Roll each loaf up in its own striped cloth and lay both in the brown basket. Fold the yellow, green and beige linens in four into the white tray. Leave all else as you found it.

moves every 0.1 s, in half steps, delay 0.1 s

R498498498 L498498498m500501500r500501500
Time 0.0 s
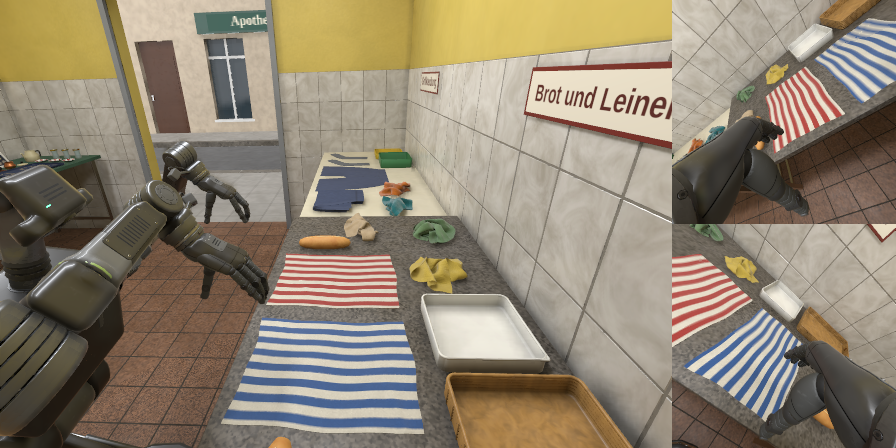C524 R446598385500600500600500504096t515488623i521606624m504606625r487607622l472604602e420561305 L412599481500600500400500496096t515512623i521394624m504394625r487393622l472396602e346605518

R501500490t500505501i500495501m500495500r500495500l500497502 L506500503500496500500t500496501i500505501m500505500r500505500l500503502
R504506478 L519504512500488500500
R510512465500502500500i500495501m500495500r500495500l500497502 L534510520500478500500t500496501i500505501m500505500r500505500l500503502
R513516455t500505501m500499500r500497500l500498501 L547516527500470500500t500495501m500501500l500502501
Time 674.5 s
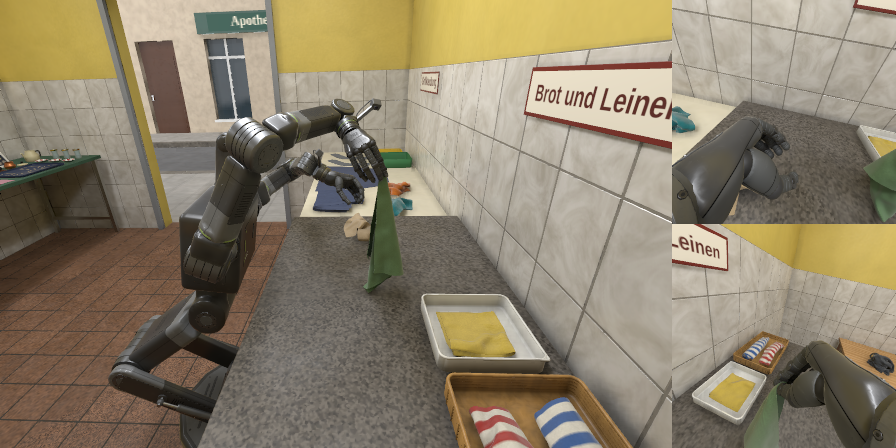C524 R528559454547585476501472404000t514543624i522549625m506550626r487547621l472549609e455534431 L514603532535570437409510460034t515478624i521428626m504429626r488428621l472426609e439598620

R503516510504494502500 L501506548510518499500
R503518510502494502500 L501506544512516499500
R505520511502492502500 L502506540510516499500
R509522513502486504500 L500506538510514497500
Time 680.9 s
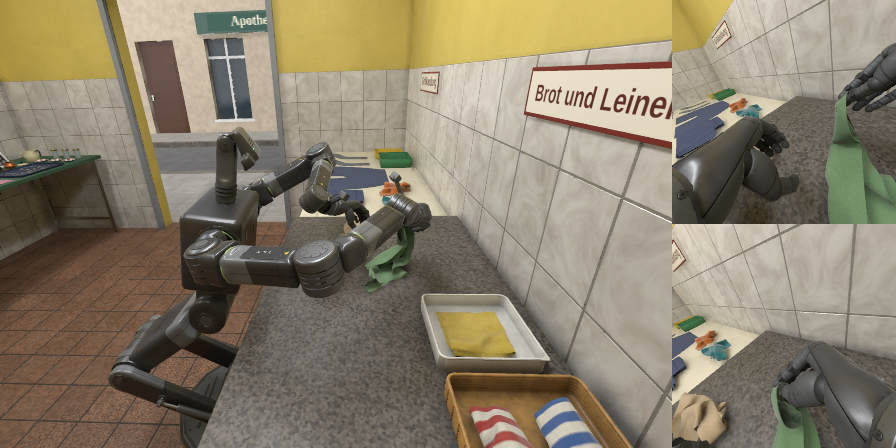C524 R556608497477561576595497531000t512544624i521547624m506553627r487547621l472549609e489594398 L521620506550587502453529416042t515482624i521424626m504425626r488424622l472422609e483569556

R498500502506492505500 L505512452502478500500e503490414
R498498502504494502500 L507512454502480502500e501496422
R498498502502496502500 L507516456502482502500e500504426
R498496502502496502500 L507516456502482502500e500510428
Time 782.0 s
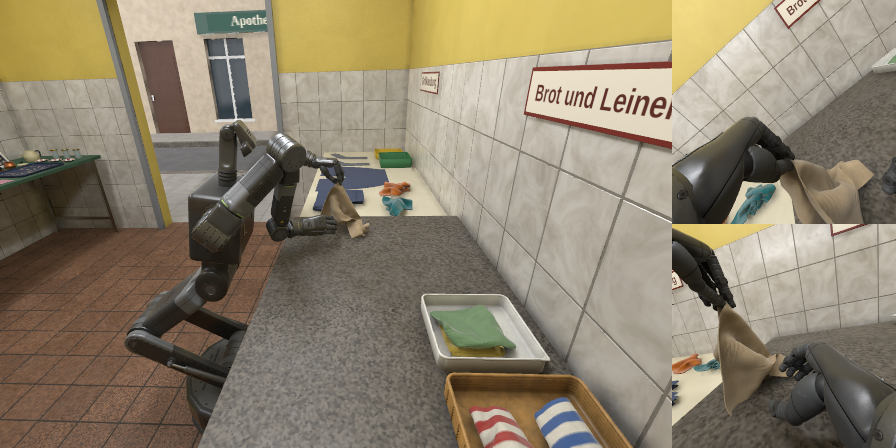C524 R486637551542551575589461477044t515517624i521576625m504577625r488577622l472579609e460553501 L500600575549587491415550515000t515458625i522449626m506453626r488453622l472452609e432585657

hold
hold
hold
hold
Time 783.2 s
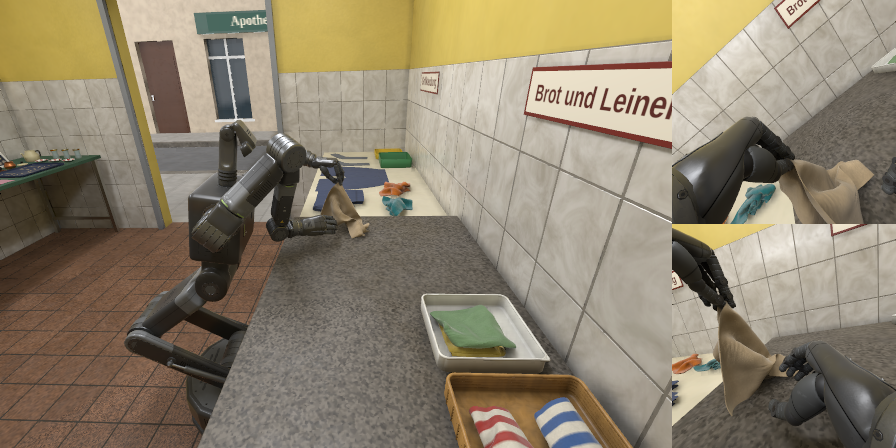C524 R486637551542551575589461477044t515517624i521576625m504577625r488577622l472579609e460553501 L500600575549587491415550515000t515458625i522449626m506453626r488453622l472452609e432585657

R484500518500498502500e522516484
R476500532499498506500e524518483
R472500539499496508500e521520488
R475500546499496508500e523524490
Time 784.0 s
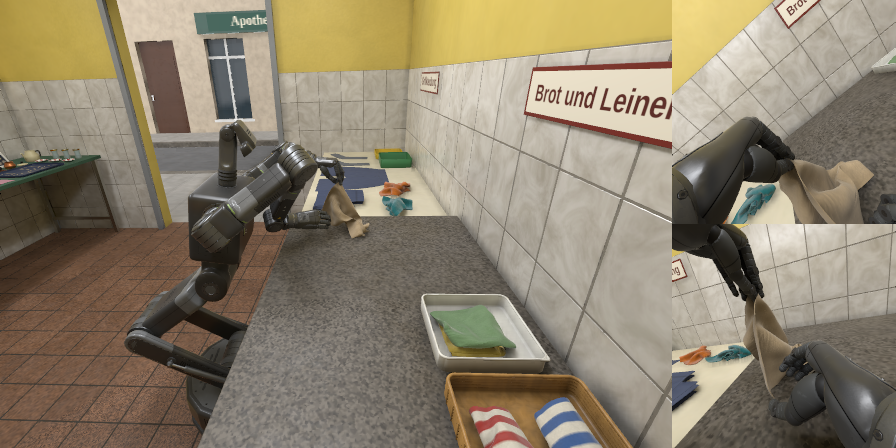C524 R478637567541554574591465476044t515517624i521576625m504577625r488577622l472579609e469565500 L500600575549587491415550515000t515458625i522449626m506453626r488453622l472452609e432586657

R501500530503514490500e517552532
R510502519503512492500e514542520
R515504510503508494500e511532509
R512502503e508518501
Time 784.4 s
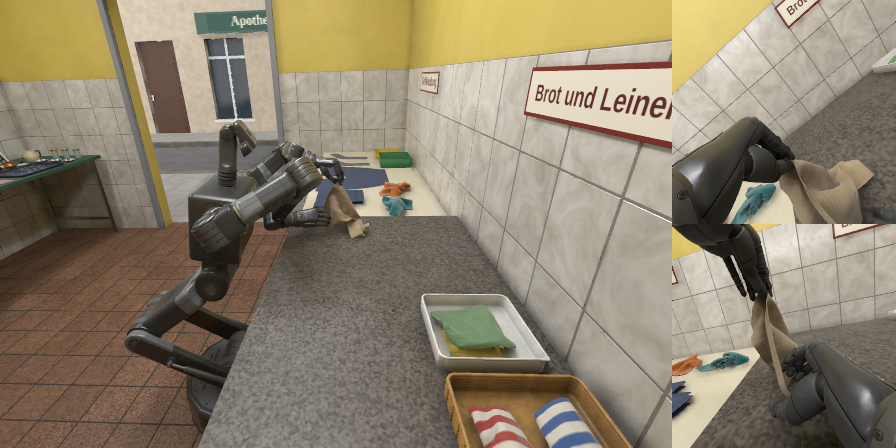C524 R481638572550551570586461468044t515517624i521576625m504577625r488577622l472579609e472574505 L500600575549587491415550515000t515458625i522449626m506453626r488453622l472452609e432585657

hold
hold
hold
hold
hold
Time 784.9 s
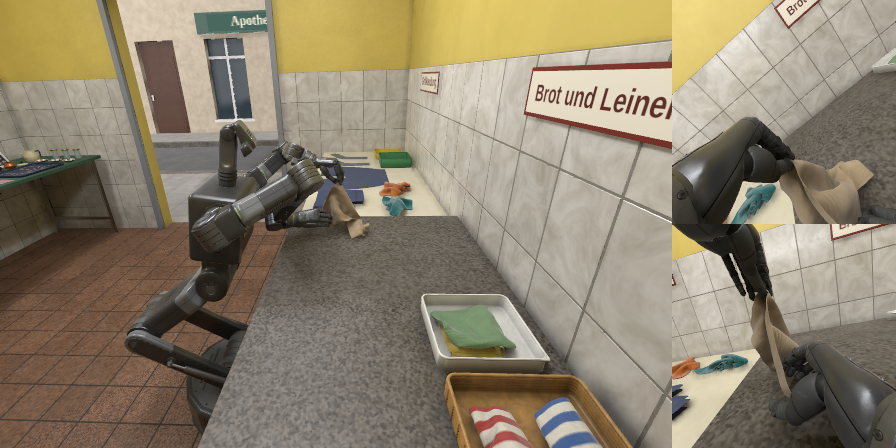C524 R481638572550550570586460467044t515517624i521576625m504577625r488577622l472579609e473575504 L500600575549587491415550515000t515458625i522449626m506453626r488453622l472452609e432585657

Rt500502500i500498500m500498500r500498500l500497500
Rt500506500i500495500m500495500r500495500l500494500e504504496
R498496498m500495500l500494500e507512495
Ri500495500m500495500r500495500l500494500e507512495
Rt500504500i500495500m500495500r500495500l500494500
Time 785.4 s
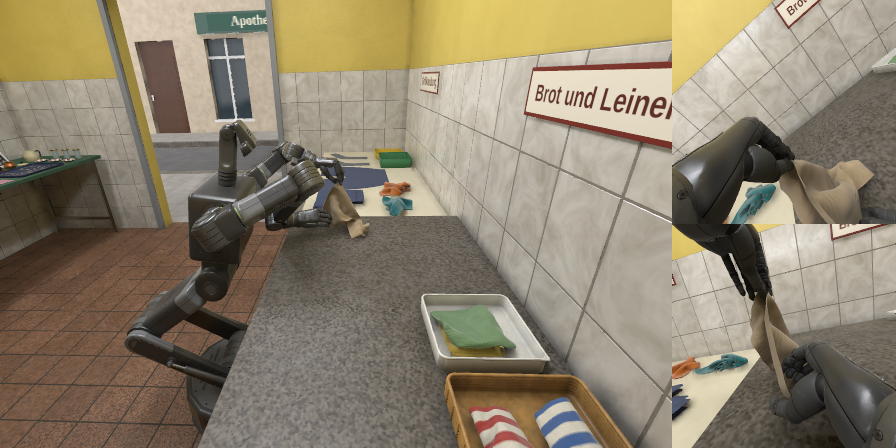C524 R481638572550550570586460467034t515522624i521572625m504572625r488572622l472573609e474576503 L500600575549587491415550515000t515458625i522449626m506453626r488453622l472452609e432585657

Ri500495500m500495500r500495500l500495500
Rt500504500i500495500m500495500r500495500l500495500
Rt500504500i500495500m500495500r500495500l500495500
Rt500504500i500495500m500495500r500495500l500495500
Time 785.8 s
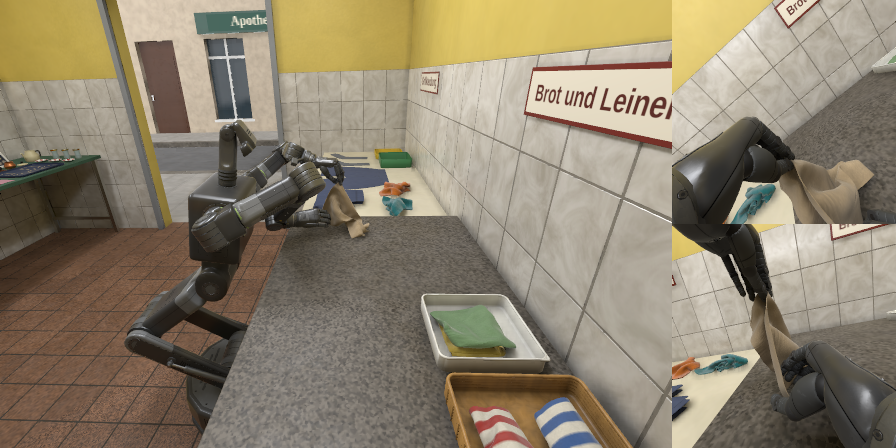C524 R481638572550550570586460467024t515526624i521566625m504566625r488566622l472566609e474576503 L500600575549587491415550515000t515458625i522449626m506453626r488453622l472452609e432585657

Rt500504500i500495500m500495500r500495500l500495500
Rt500504500i500495500m500495500r500495500l500495500
Rt500504500i500495500m500495500r500495500l500495500
Rt500504500i500495500m500495500r500495500l501495500
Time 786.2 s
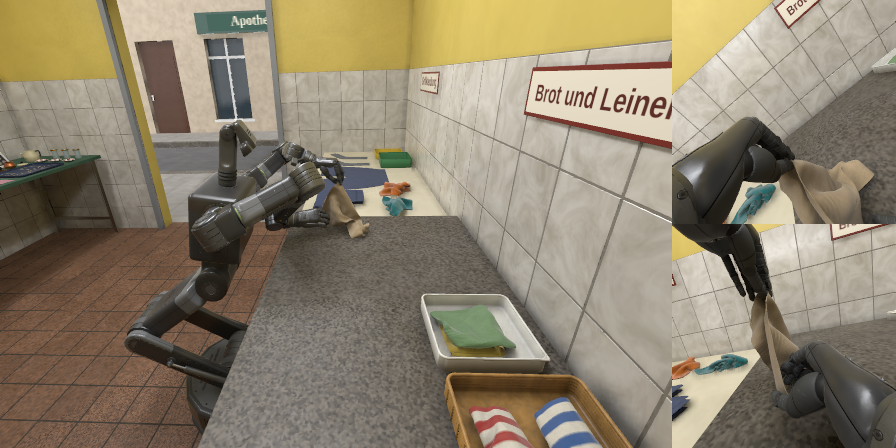C524 R481638572550550570586460467013t515531624i521559626m504559626r488560622l472560609e474576503 L500600575549587491415550515000t515458625i522449626m506453626r488453622l472452609e432585657

Rt500504500i500494500m500495500r500495500l501495500
Rt500505500i500494500m500494500r500495500l500495500
Rt500505500i500494500m500494500r500495500l500495500
Rt500505500i500494499m500494500r500495500l500495500
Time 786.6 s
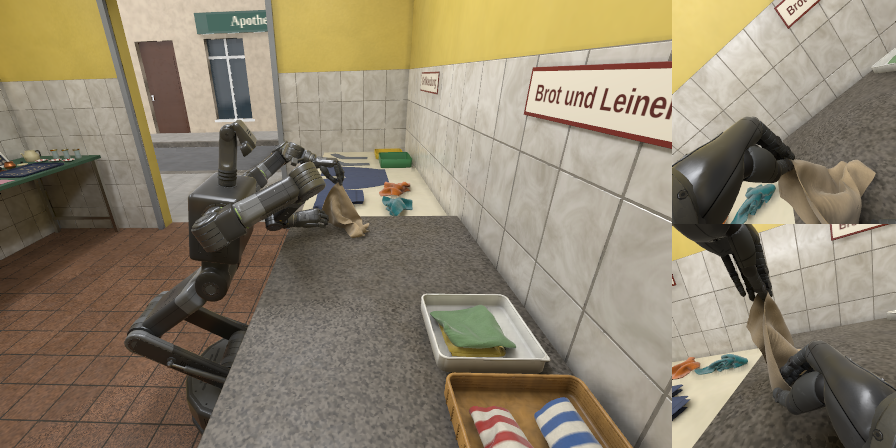C524 R481638572550550570586460467002t515536624i521553626m504553626r487553622l472554609e474576503 L500600575549587491415550515000t515458625i522449626m506453626r488453622l472452609e432585657

Rt500505500i500494499m500495500r500495500
Rt500506500r500496500
Rl500499500
Rt501514495i499492497m500495497
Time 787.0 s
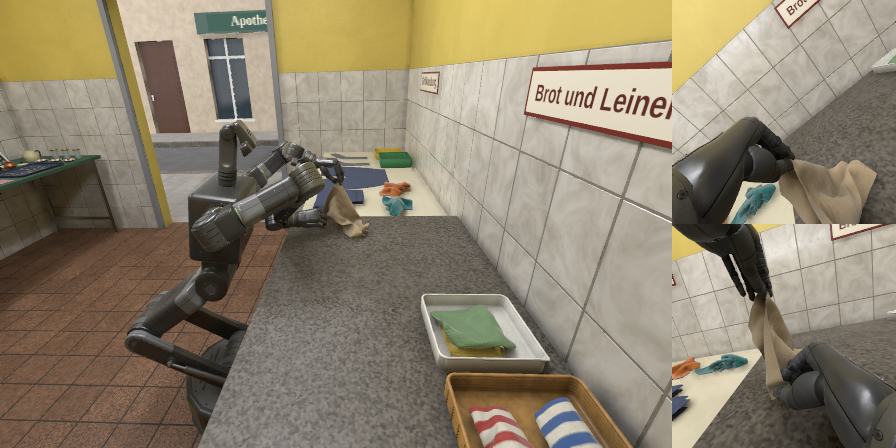C524 R481638572550550570586460467000t515537626i522551626m504549627r487548622l472549609e474576503 L500600575549587491415550515000t515458625i522449626m506453626r488453622l472452609e432585657

Rt503527488i498485494m501491495
Rt505538480i497478490m501488493
hold
Re509512493
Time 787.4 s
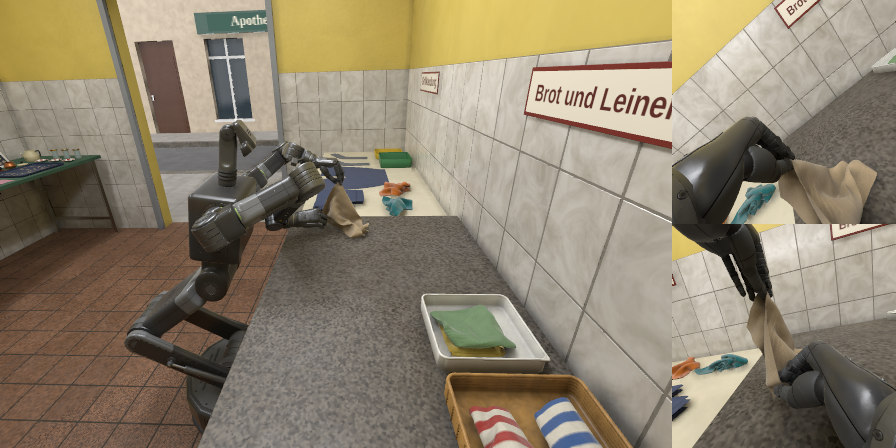C524 R481638572550550570586460467000t515540625i522549625m506548626r487547622l472549609e474576503 L500600575549587491415550515000t515458625i522449626m506453626r488453622l472452609e432585657

R498496496e511518489
Re509518491
Re509516491
Re511518489
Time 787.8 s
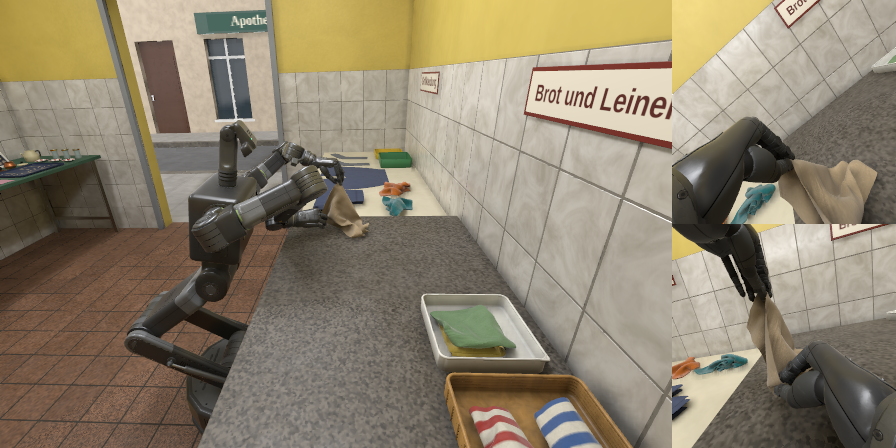C524 R481638572550550570586460467000t515540625i522549625m507548626r487547622l472549609e476580501 L500600575549587491415550515000t515458625i522449626m506453626r488453622l472452609e432585657

R498496498e509520491
Re509520491
hold
Re507516493
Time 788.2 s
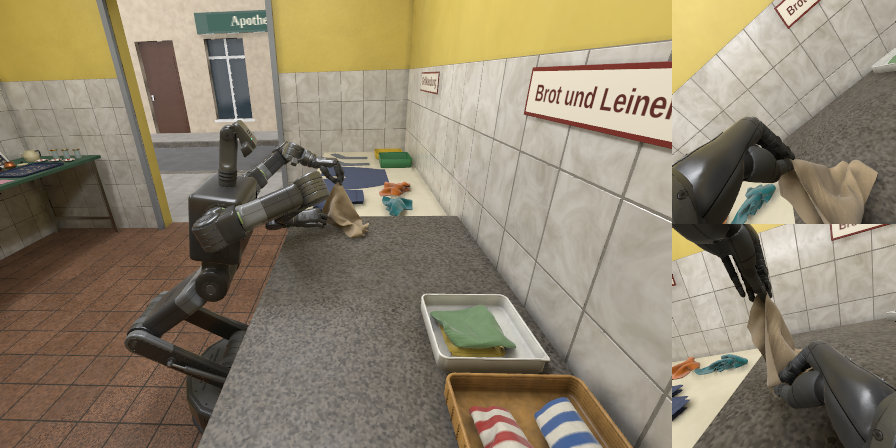C524 R481638572550550570586460467000t515540625i522549625m507548626r487547622l472549609e478583499 L500600575549587491415550515000t515458625i522449626m506453626r488453622l472452609e432585657

R498496498
hold
hold
hold
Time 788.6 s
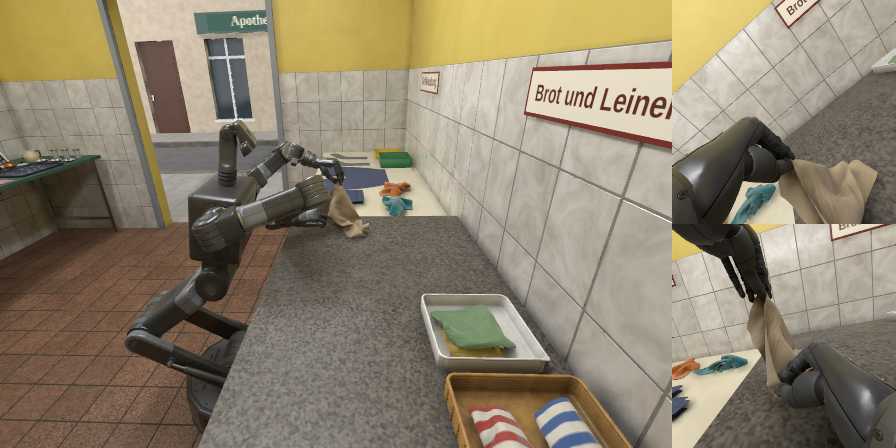C524 R481638572550550570586460467000t515540625i522549625m507549626r487547622l472549609e479584498 L500600575549587491415550515000t515458625i522449626m506453626r488453622l472452609e432585657

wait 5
R501494488498498500500e504502486 L502494496
R508490479494498499500e512502465 L507492493
R516486468492498499500e514500449 L511488489
R518482462490496499500e513498437 L515484490498502500500
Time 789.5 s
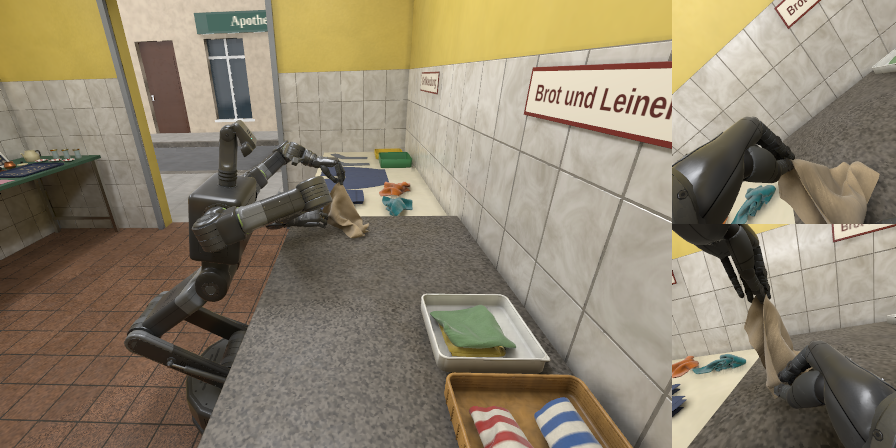C524 R483636568549553569586459470000t515540625i522549625m507549626r487547622l472549609e481585492 L502599574549587491415550515000t515458625i522449626m506453626r488453622l472452609e434584656

R521480458490494497500e507486434 L517484490
R521480458490494497500 L517486490498502502500
R520478460490496499500 L517484490
R522476460490496499500 L517482490498500500500
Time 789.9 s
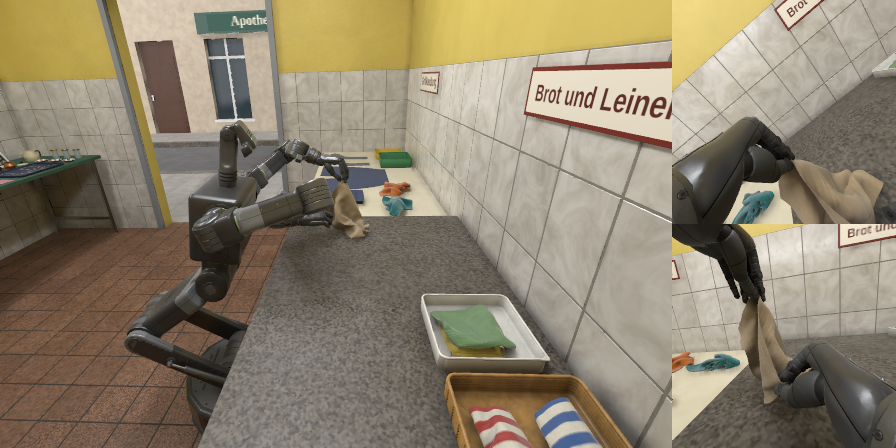C524 R488632560548557567586456476000t515541625i522549625m507549626r487547622l472549609e481580478 L506596573548587489414549515000t515458625i522449626m506453626r488453622l472452609e436583655

R522476460490494499500 L517486490
R523474458488494499500 L517486490498502500500
R525474458488496497500 L517484490
R524472460490496497500 L517484490498502500500
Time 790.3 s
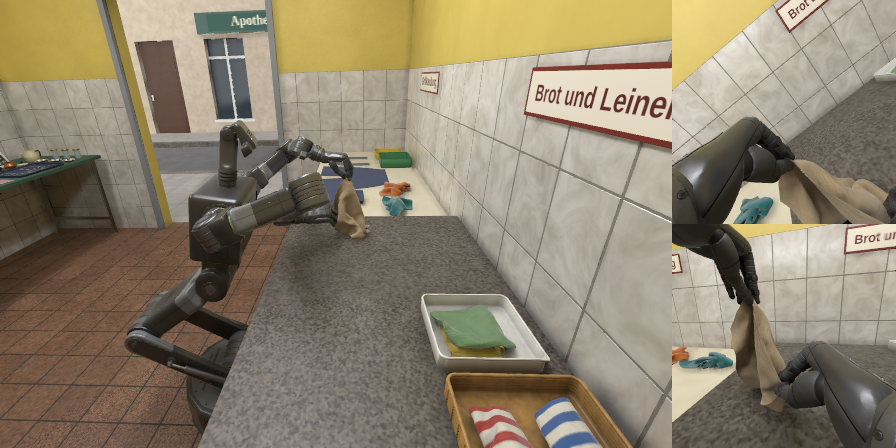C524 R494628551546562564587453483000t515541625i522549625m507549626r487547622l472549609e478572464 L510593571548587488415550515000t515458625i522449626m506453626r488453622l472452609e439582653

R524472462490496499500 L517484490
R526470463490496499500m498488493e473478431 L517484490498502500500
R526468463490494499500e469484432 L517484490
R526468463488494499500e465480436 L517484490498500500500
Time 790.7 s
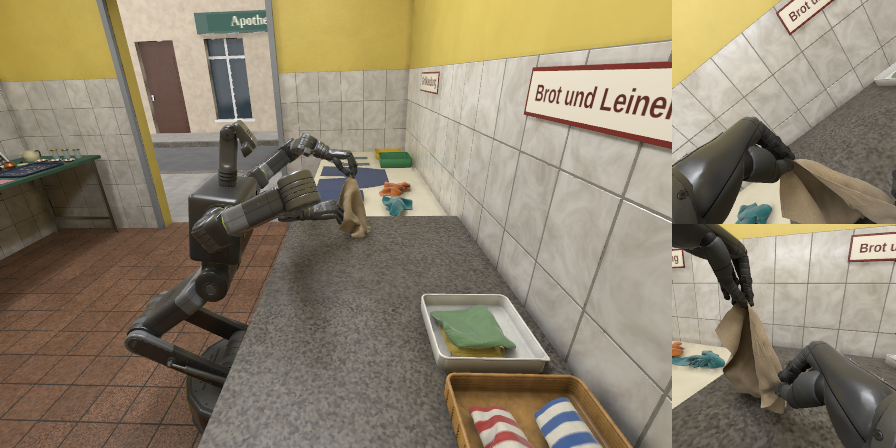C524 R499622544544566561587451490000t514541624i521549625m506549626r487547622l472549609e472567450 L514590569548587486415550516000t515458625i522449626m506453626r488453622l472452609e441581651

R528468465488496499500 L517486488498500500500
R528466465490496499500 L517484490498502500500
R528464465490496497500 L517484490498502500500
R528464467490496497500 L517484490498502500500e509492491
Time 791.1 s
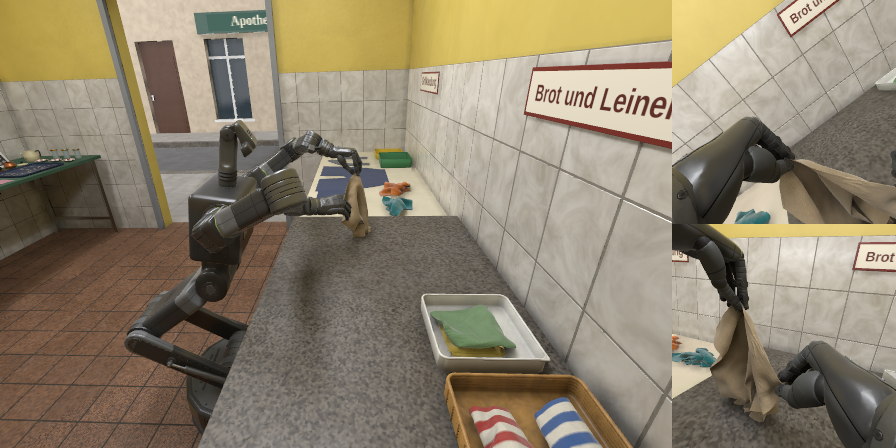C524 R506616536543570556586449497000t514541624i521549625m505549626r487547622l472549609e464563438 L518588567547587484415550516000t515458625i522449626m506453626r488453622l472452609e444580649

R530464469488496499500 L517484490e507488491
R530464469488494499500e466492462 L515484492498500500500
R530462469490494499500e472504461 L517486492498502500500
R529460471490496499500e475500469 L517486490498502500500
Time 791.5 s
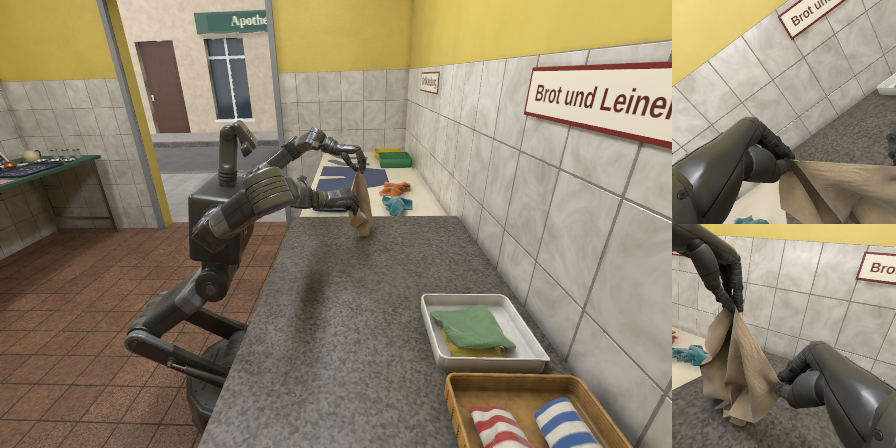C524 R513608530542574552586449505000t514541624i521549625m505549626r487547622l472549609e457561430 L522585565547586482415550516000t515458625i522449626m506453626r488453622l472452609e446578647

R529460473490496499500e477498475 L517486490
R529460473490496497500e480500480 L517484492498500500500
R531460473488496497500e480494484 L517484492496502500500
R531458475488496499500e483492490 L517484490
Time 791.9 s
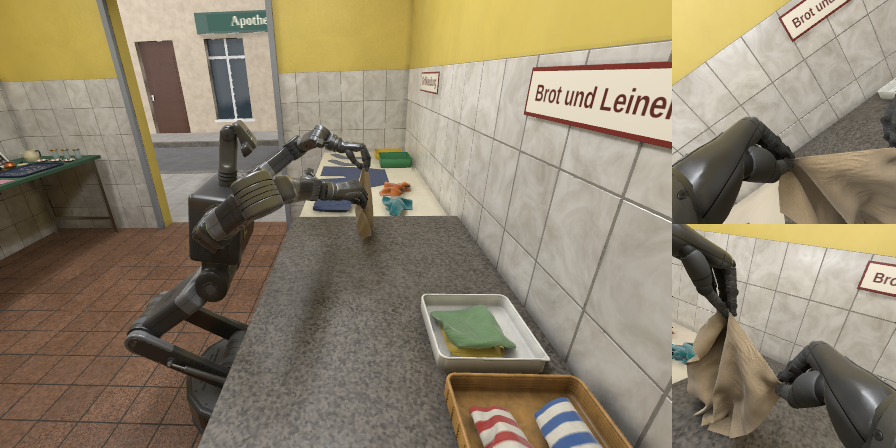C524 R519600524541578548585448511000t514541624i521549625m505549626r487547622l472549609e452560425 L527582563547586481415550516000t515458625i522449626m506453626r488453622l472452609e448577644

R531458477490494499500e487496493 L517486492498502502500
R530456479490494497500e488492497 L517486492
R530458479488496497500e492490501 L517484490498502500500
R532456481488496499500e498492504 L517484492
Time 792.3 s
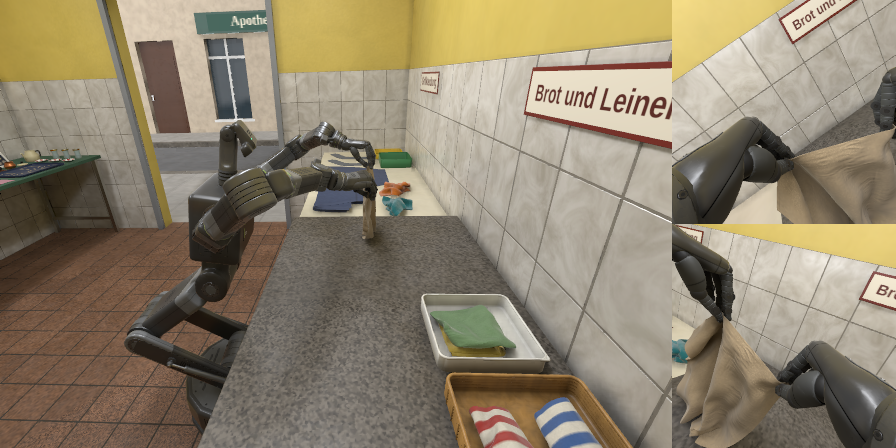C524 R527592519541581543583448519000t514542624i521548625m505549626r487547622l472549609e449559424 L531580561546586479415549517000t515458625i522449626m506453626r488453622l472452609e451576641

R532456483490496499500e504498504 L517484492498500500500
R532456483490496497500e505500507 L517484492498500500500
R532456485488494497500e505496511 L517484492498502500500
R532456487488494499500 L515486492498502500500
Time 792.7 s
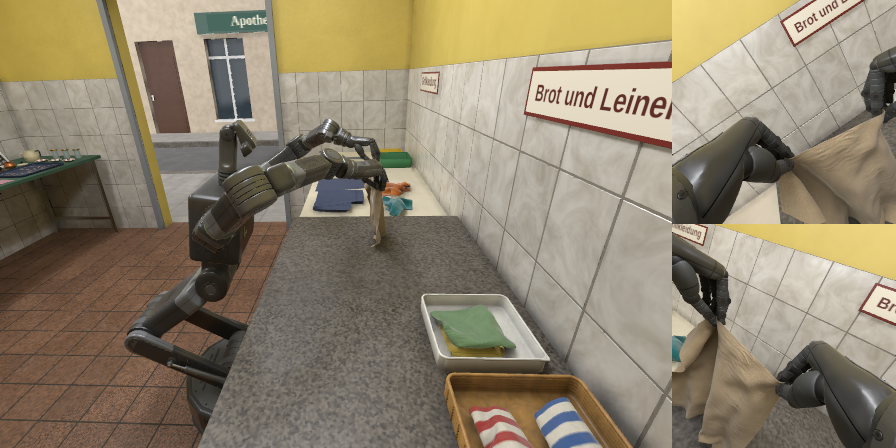C524 R534583516540584538582449526000t513542624i521548625m505549626r487547622l472549609e450558426 L535577559545586477415549517000t515458625i522449626m506453626r488453622l472452609e453575638

R527456489490496499500 L515484492
R523462490492496497500 L513486493498500500500
R519470492492498497500 L509490495498502500500
R515480496494498499500 L506492497
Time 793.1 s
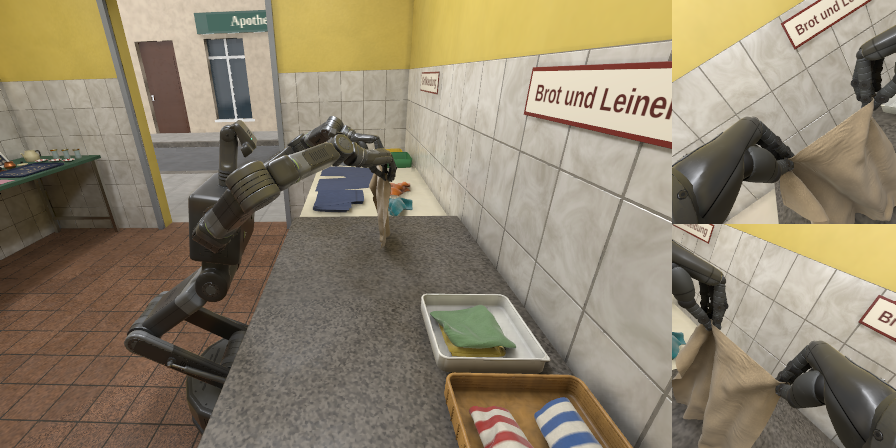C524 R540576514540585534581450531000t513542624i521548625m505549626r487547622l472549609e451556429 L538575558545586476415549517000t515458625i522449626m506453626r488453622l472452609e455574636

R506488499 L502494498498500500500
hold
L498498500
hold
